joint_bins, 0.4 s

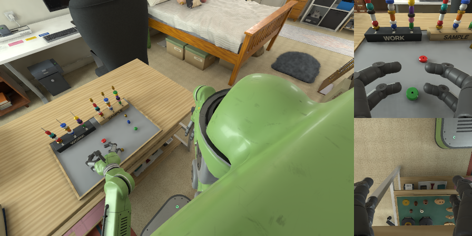R joints 51 -34 69 78 119 149 -21, 286 -449 -5, 0 0 -100, 1 100 0, 126, tips 18 -74 147, 18 74 147, -18 74 147, -18 -74 147. L joints -44 -27 34 98 118 64 -60, 515 -19 48, 91 -8 -41, -9 -100 -1, 34, tips 18 25 131, 18 -25 131, -18 -26 130, -18 25 130. Torso joints 631. Base. Camera 81 -55 669, 40 -44 -81, -74 -68 0

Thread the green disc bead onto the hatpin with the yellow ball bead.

128 128 128 128 128 128 128 255 128 128 128 128 128 128 128 128 128 128 128 128 128 130 121 122 125 118 141 44 128 130 128 128 131 128 128 131 128 128 125 128 128 128 128 128
